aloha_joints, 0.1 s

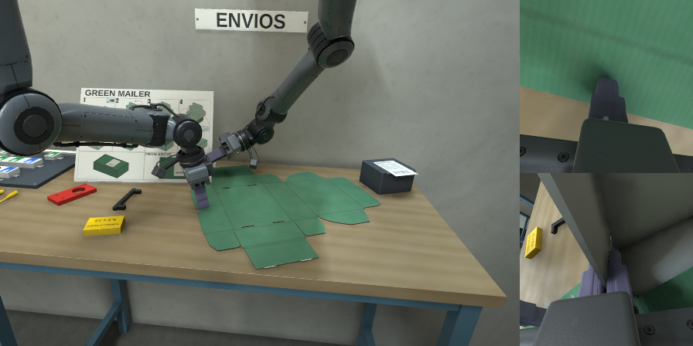R joints 44 29 -91 49 -22 48 58, 475 -109 63, 3 90 -43, 82 -27 -50, 7. L joints 5 6 -50 82 -35 -67 -4, 289 -60 17, 3 -19 -98, -100 -3 -3, 0. Torso joints 688. Base. Camera -491 109 435, 85 -36 -38, -38 -92 3
[0.084, 0.102, -0.868, 1.433, -0.617, -1.176, -0.071, 0.00, 0.763, 0.515, -1.593, 0.853, -0.383, 0.842, 1.014, 0.08, 0.688, 0.000, 0.000, 0.000]

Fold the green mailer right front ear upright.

[0.077, 0.099, -0.868, 1.405, -0.621, -1.165, -0.073, 0.01, 0.802, 0.491, -1.635, 0.800, -0.405, 0.894, 1.003, 0.00, 0.687, 0.000, 0.000, 0.000]
